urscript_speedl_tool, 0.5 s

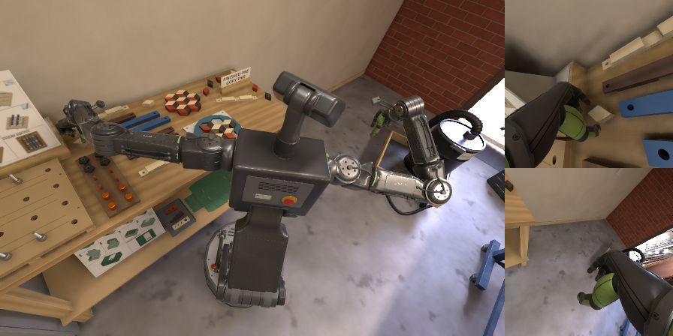R 611 609 738, -1 100 0, 33 0 94, 29, tips 15 16 124, 15 77 126, 7 43 74, -10 40 66, -22 39 59. L -680 839 738, -7 98 -16, 91 0 -43, 30, tips 16 -16 124, 15 -78 125, 7 -44 74, -10 -41 66, -22 -39 59. Base. Camera 889, 11 79 61, 99 -14 0

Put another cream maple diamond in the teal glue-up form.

speedl(in_tool([0.000, 0.000, 0.000, 0.00, 0.00, 0.00]), a=5) # right
rq_move(179) # right
set_thumb([0.000, 0.000, 0.000]) # right
set_index([0.000, 0.000, 0.000]) # right
set_middle([0.000, 0.000, 0.000]) # right
set_ring([0.000, 0.000, 0.000]) # right
set_little([0.000, 0.000, 0.000]) # right
speedl(in_tool([0.008, -0.002, 0.018, 0.00, 0.00, 0.00]), a=5) # left
rq_move(192) # left
set_thumb([0.000, -0.010, 0.000]) # left
set_index([0.000, 0.009, 0.000]) # left
set_middle([0.000, 0.000, 0.000]) # left
set_ring([0.000, 0.000, 0.000]) # left
set_little([0.000, 0.000, 0.000]) # left
set_base([0.000, 0.000, 0.000])
